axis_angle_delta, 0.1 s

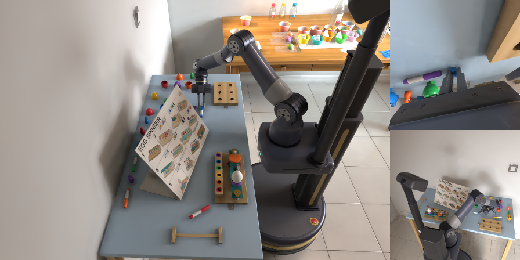R 470 -229 17, -2 65 -76, -100 -4 -1, 12. Base. Camera 395 920 957, 7 -71 -70, -100 -6 -5

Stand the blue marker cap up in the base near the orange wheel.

position: -0.1 0.6 1.7; rotation: -0.32 -0.83 0.46 2.9; gripper: 0.0
base: 0.0 0.0 0.0
